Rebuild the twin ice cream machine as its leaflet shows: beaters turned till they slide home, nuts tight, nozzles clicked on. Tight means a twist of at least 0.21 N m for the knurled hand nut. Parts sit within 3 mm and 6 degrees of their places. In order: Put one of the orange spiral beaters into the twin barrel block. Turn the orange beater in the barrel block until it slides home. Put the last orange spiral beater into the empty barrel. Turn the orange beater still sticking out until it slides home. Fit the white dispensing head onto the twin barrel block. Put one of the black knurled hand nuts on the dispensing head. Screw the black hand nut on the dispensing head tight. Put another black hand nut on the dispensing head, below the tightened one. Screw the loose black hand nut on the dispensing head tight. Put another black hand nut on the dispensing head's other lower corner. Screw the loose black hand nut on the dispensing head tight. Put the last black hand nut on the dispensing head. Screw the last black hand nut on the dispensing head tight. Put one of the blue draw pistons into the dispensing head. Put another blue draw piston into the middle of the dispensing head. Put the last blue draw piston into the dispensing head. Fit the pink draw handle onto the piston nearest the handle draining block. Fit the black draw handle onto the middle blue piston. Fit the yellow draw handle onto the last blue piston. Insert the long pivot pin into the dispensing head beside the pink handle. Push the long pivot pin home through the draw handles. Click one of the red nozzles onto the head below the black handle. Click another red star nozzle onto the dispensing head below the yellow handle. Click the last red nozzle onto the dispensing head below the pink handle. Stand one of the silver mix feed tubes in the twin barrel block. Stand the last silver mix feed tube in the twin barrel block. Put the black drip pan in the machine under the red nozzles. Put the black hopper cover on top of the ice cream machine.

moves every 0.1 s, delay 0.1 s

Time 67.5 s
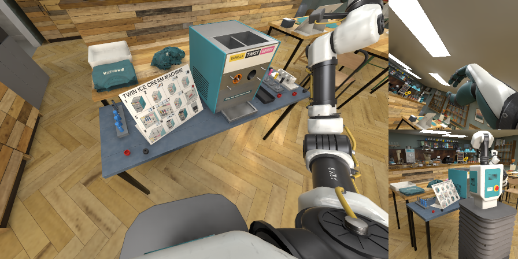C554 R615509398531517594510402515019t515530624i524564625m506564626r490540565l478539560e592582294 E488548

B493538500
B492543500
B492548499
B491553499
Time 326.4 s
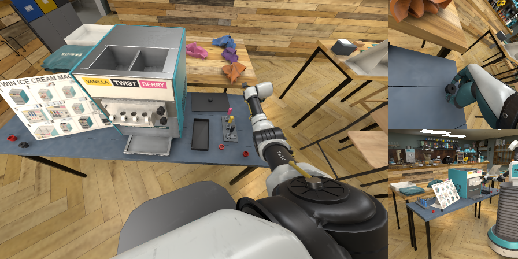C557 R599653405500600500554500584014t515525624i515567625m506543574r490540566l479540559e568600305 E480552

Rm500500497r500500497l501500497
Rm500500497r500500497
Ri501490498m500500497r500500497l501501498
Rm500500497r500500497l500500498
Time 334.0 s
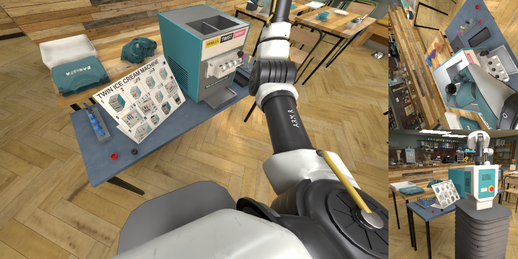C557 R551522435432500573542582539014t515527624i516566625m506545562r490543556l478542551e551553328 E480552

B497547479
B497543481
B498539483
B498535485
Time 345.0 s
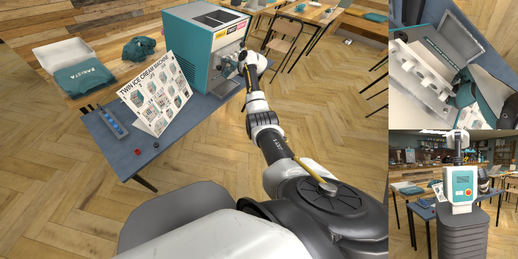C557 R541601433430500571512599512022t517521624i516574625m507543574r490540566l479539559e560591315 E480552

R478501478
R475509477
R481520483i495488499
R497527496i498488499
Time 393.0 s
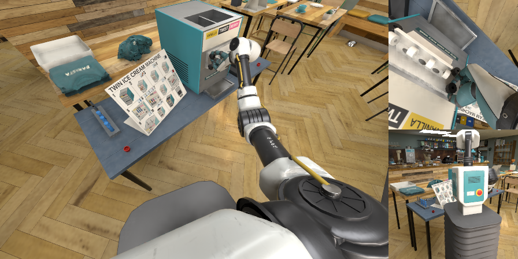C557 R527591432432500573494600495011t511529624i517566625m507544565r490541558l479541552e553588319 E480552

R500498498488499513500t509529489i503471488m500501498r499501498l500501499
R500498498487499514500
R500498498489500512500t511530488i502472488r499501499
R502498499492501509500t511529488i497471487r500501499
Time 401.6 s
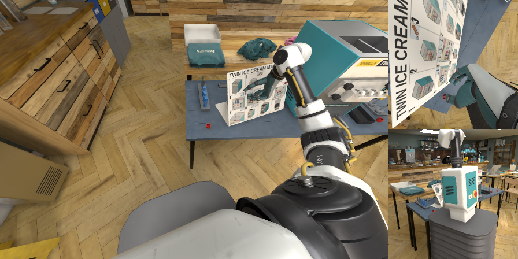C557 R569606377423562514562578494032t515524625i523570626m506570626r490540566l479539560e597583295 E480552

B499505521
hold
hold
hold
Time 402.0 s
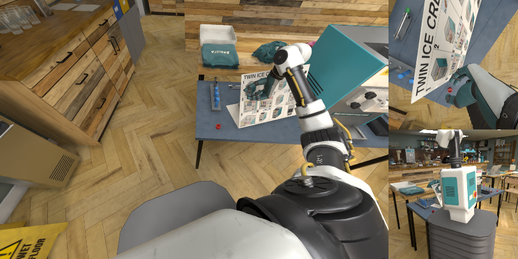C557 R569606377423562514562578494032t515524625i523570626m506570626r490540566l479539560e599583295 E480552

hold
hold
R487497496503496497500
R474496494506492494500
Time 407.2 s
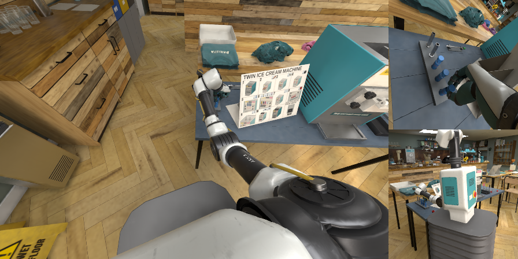C557 R538637399500600500573500568012t515533624i524560626m506560625r490540563l479539557e530607304 E480552

Rr500500497
Rt502515495r500500497l500500498
Rr500500497l500500498
hold
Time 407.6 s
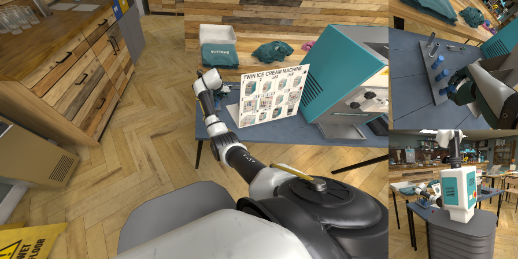C557 R538637399500600500573500568012t515533624i524560626m506560625r490540560l479540554e530607304 E480552

R499495499r500501498l500501498
R499490499
R499483499
R500477499r499501498l500501499
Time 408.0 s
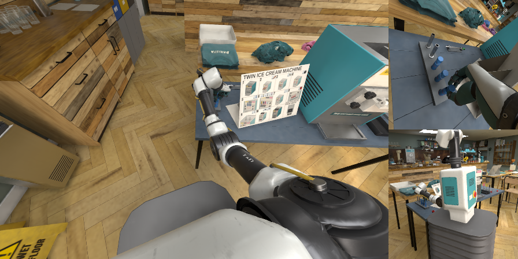C557 R538634399500600500573500568012t515533624i524560626m506560625r490541558l479541552e530607305 E480552

R500464503498499500500
R501450510495497499500
R505439516494496498500r500502499l500500499
R512436518494497498500
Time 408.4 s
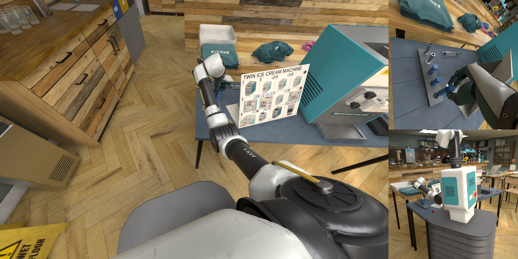C557 R539617403502600495571502570012t515533624i524560626m506560625r490542556l478542551e528597313 E480552

R521436516496500500500
R531437512499504501500
R537441507501506501500
R542442503502508501500
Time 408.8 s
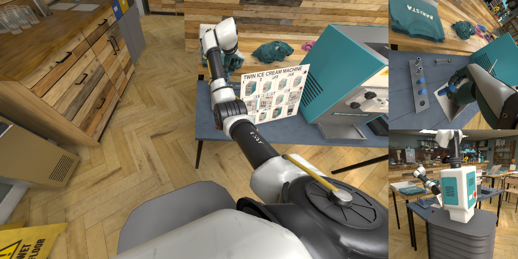C557 R550593408501600492574505567012t515533624i524560626m506560625r490543556l478542551e533579323 E480552

R543444500503509502500
R545444498504510502500
R546446496505510502500
R546447494506510502500
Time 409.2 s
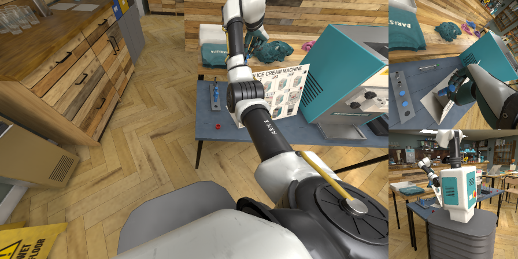C557 R568571409497600497582504558012t515533624i524560626m506560625r490543556l478542551e541565328 E480552

R546447492507510502500
R546447490507510502500
R546448488508510502500
R547448487509509503500
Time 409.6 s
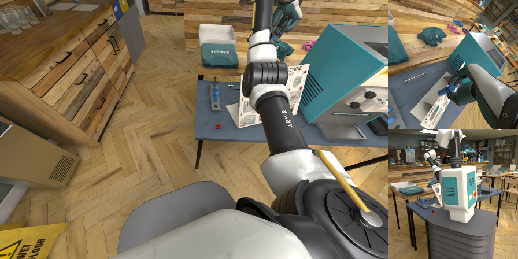C557 R587551406494600507589502546012t515533624i524560626m506560625r490543556l478542551e550550329 E480552

R544452486510508503500
R539458486509507502500
R530467488507506501500
R521476491505504501500
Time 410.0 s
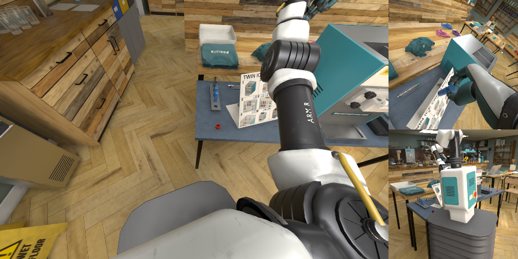C557 R603535402491598519593501537012t515533624i524560626m506560625r490543556l478542551e557539328 E480552

R512485494504502500500
R504492497502501500500
R500496498
hold
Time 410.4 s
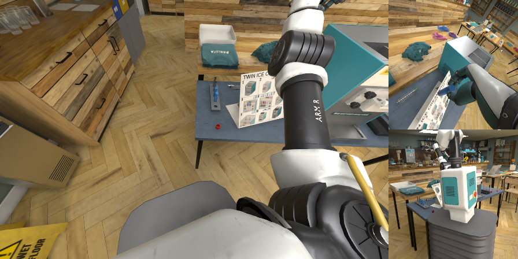C557 R606531401491597522594500535012t515533624i524560626m506560625r490543556l478542551e559536327 E480552

hold
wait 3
R499499497
hold
hold
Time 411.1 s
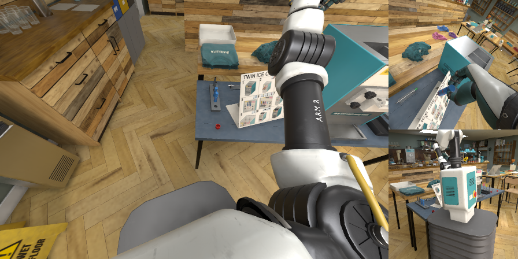C557 R606531401491597522594500535012t515533624i524560626m506560625r490543556l478542551e559537327 E480552

hold
B500498497
B500490488
R500498498 B500480476
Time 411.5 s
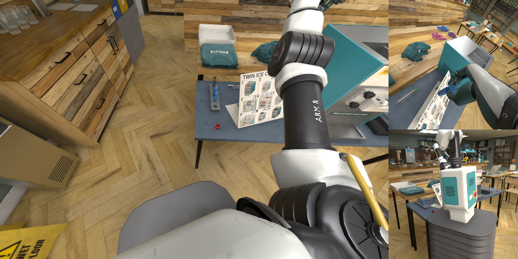C557 R606531401492597522594500535012t515533624i524560626m506560625r490543556l478542551e560537327 E480552

B500470463
B499462452
R503499499 B498456445
B498452441
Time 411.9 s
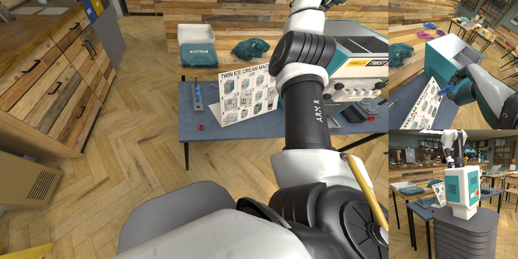C557 R607532401491597522594500535012t515533624i524560626m506560625r490543556l478542551e560537327 E480552

Rt503514496i499491497m499493497 B498452440
B498454441
B498458447
B499465455
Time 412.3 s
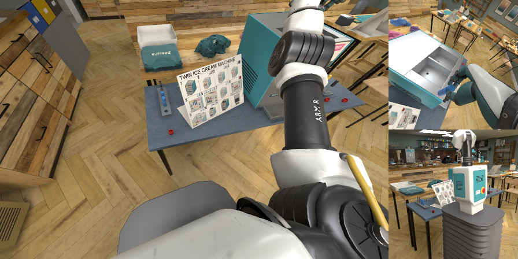C557 R606532401491597522594501535012t516532624i524560626m506560625r490543556l478542551e558537327 E480552

B499472465
B500482477
B500492490
hold
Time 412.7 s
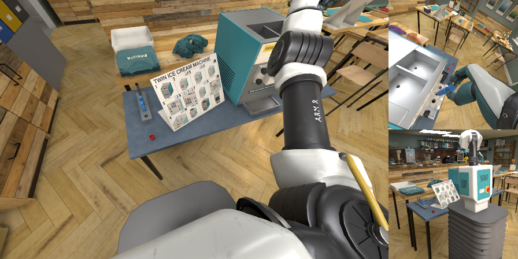C557 R605532401491597522594501535012t516532624i524560626m506559625r490543556l478542551e557537327 E480552

Rt501515496m500494498
hold
hold
hold
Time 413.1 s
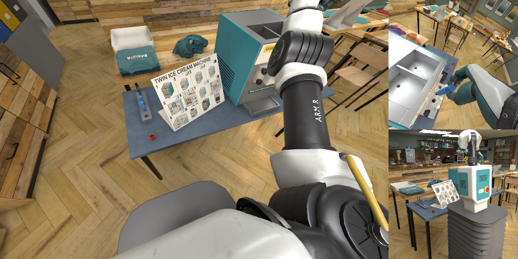C557 R606531401491597522594500535012t516533625i524560626m506560625r490543556l478542551e559537327 E480552

hold
hold
hold
R499509498
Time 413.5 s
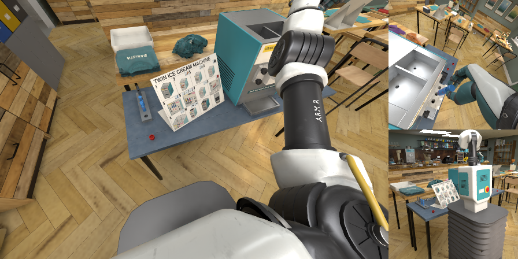C557 R606531401491597522594500535012t516533625i524560626m506560625r490543556l478542551e559537327 E480552

R500523498
R500539499
R499549499
R498555499
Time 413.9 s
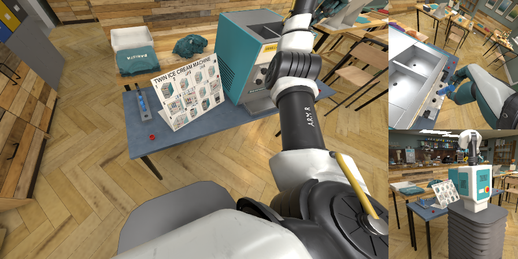C557 R606545401491597523594500535012t516533625i524560626m506560625r490543556l478542551e563552327 E480552

R498554499
R499544499t500515495
R499531498
R499515498
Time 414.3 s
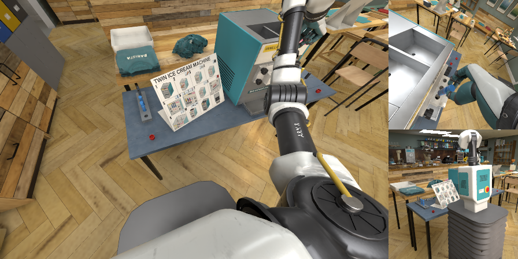C557 R606564402491597523594500535012t516533625i524560626m506560625r490543556l478542551e568569322 E480552

hold
R499499499
hold
hold
hold
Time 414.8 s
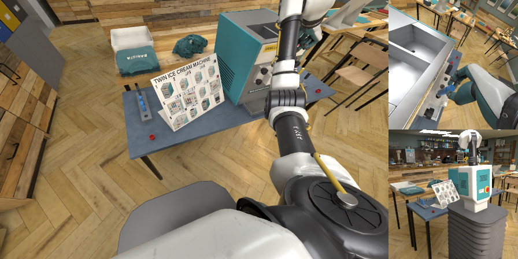C557 R606566402491597522594500535012t515533625i524560626m506560625r490543556l478542551e569570322 E480552

hold
R499497498
hold
hold
R500497498
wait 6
R499502499501500499500
R498507499
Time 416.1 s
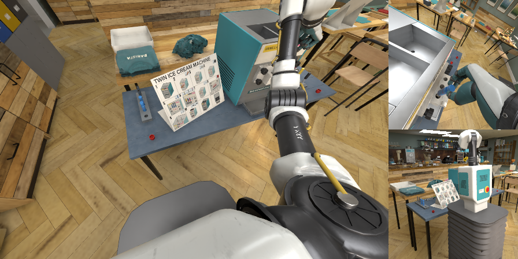C557 R606566402491597522594500535012t515533625i524560626m506560625r490543556l478542551e569570321 E480552

R498513499
R498515499501500500500
R499514499
R499510499501500499500
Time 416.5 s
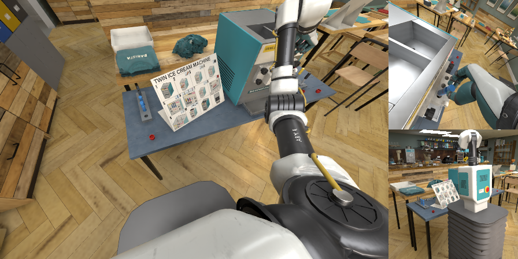C557 R605572402492597524594499535012t515533625i524560626m506560625r490543556l478542551e571575319 E480552

R499504499
hold
hold
R499498498
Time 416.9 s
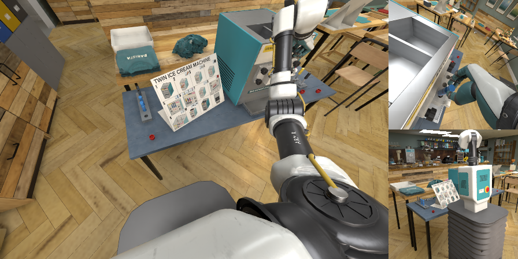C557 R605574402493597524594498535012t515533625i524560626m506560625r490543556l478542551e571577318 E480552

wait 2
R500499498
R500501498t502514495i497490496
R499503498
R500503497
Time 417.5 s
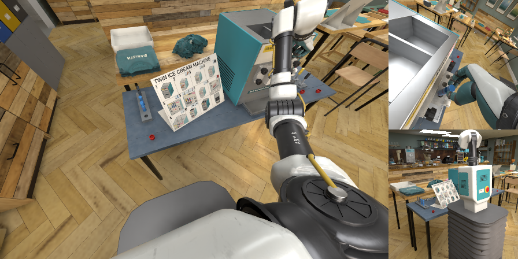C557 R605575402493597524594498535012t516532624i523559625m506559625r490543556l478542551e572578318 E480552

R500501496i499491497
R500500496499500500500
R499500498497500499500
R499500500495500498500
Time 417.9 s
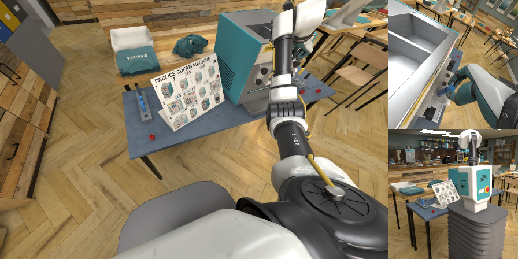C557 R606577401493597523594498535012t516532624i524559625m506559625r490543556l478542551e572578318 E480552

R497499503494500498500
R497498505494500497500
R496499505493500497500
R497500504493500497500
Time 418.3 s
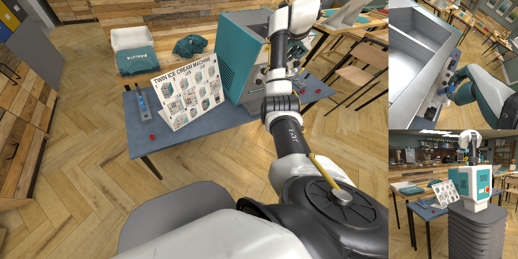C557 R605577403497599514594498535012t516532624i524559625m506559625r490543556l478542551e566573322 E480552

R497500504494500497500
R497500504495500497500
R497501504495500498500
R497501503495500498500
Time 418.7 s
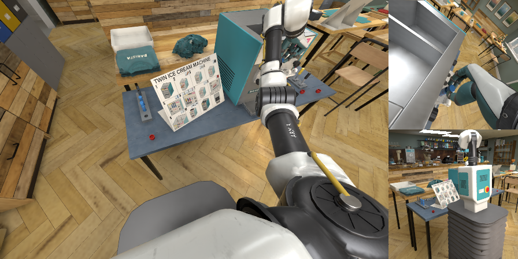C557 R604578405500600505594498535012t516532624i524559625m506559625r490543556l478542551e561568325 E480552

R497502502
R498503500498500499500
R499504499
R499503498
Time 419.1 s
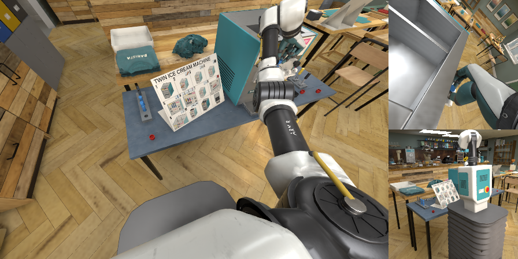C557 R604580406501600502594498535012t516532624i524559625m506559625r490543556l478542551e559566326 E480552

R499503498t500515495i498491497
R500503498
R500504498
R499504498
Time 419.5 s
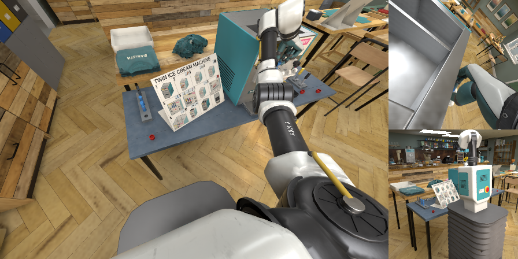C557 R604582406501600502593498535012t515532624i524559625m506559625r490543556l478542551e559568325 E480552

R499504498
R499504498
R499504498
R499503498
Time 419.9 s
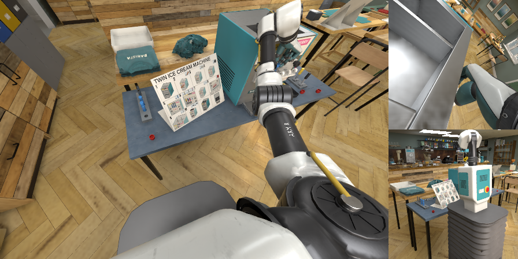C557 R604585406501600502594498535012t515532624i524559625m506559625r490543556l478542551e560570325 E480552

R500503498
R500504498
R499504498
R499504498
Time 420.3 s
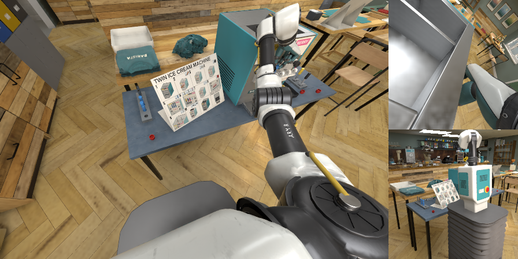C557 R604587406501600502593498535012t515532624i524559625m506559625r490543556l478542551e560571324 E480552

R499503498
R499503498
R499502498
hold
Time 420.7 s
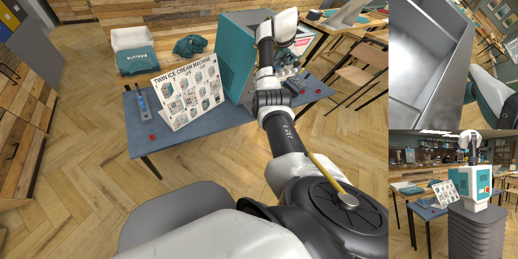C557 R604589406501600502593498535012t515532624i524559625m506559625r490543556l478542551e560572324 E480552

R500502498
Rt502515496
hold
R499498498500500500500
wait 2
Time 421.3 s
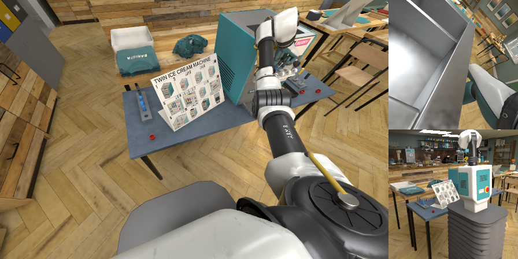C557 R604588406501600502593498535012t515532624i524559625m506559625r490543556l478542551e560572324 E480552

hold
hold
hold
R500499498t501511497i498494498m500496498
R500500498t500503499i500498499m500499499
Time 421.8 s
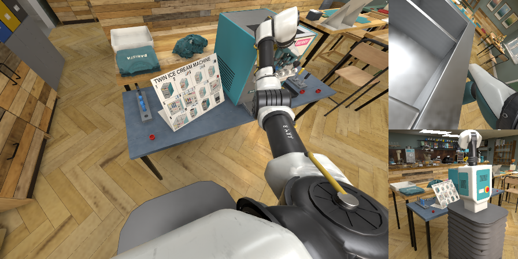C557 R604588406501600502593498535012t515532624i524559625m506559625r490543556l478542551e560572324 E480552

Rt500499500i500501500m500501500
R499499499t500497500i500503500m500503500
R499498499t500495500i500506500m500506500
R499496499t500491500i500511500m500511500r500499502l500499501
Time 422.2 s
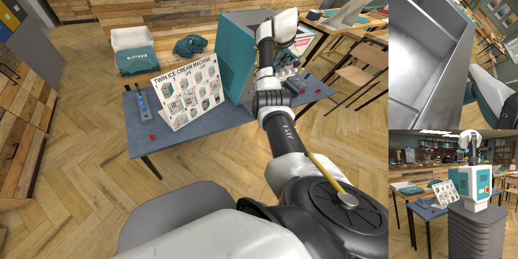C557 R604589406501600502593498535019t515529625i524563625m506563625r490543556l478542551e560572324 E480552

R499491498t500494500i500508500m500508500r500498506l501498505
R499485497i500504500r500499505l500499504
R499475497r500497504l501499506
R499466498r500498504
